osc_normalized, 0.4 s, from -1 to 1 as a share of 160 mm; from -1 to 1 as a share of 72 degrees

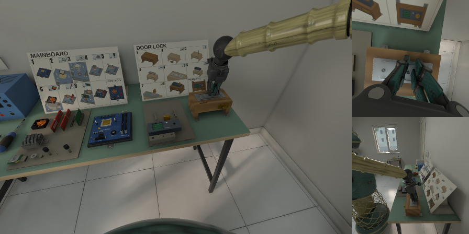R 824 -60 910, 25 5 -97, 21 -98 0, 15. Camera 132 13 1342, 73 12 -68, 16 -99 0

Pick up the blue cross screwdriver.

[0.003, 0.023, 0.245, 0.000, -0.004, -0.008, 0.73]
